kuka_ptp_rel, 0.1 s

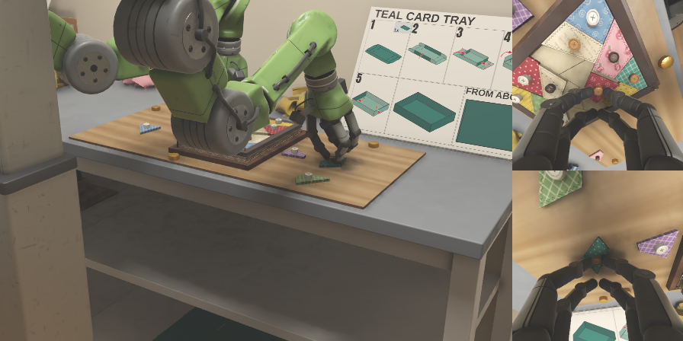R joints 0 -10 31 90 138 113 68, 528 -220 33, 33 -9 -94, 26 96 0, 15, tips 18 -15 146, 18 16 147, -18 9 147, -18 -8 147. L joints -26 5 33 76 109 151 104, 493 39 62, 6 13 -99, -81 58 3, 12, tips 18 14 147, 18 -13 146, -18 -7 146, -18 7 146. Torso joints 732. Base. Camera -603 -763 476, 78 51 -37, 55 -84 0

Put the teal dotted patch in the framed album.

R: PTP_REL {A1 -0.01, A2 -0.01, A3 0.05, A4 0.02, A5 -0.04, A6 0.07, A7 -0.04}
R: GRIP(14.2)
R: SET_thumb({thumb_x -0.1, thumb_y 1.4, thumb_z -0.7})
R: SET_index({index_x 0.0, index_y -2.9, index_z -1.6})
L: GRIP(0.0)
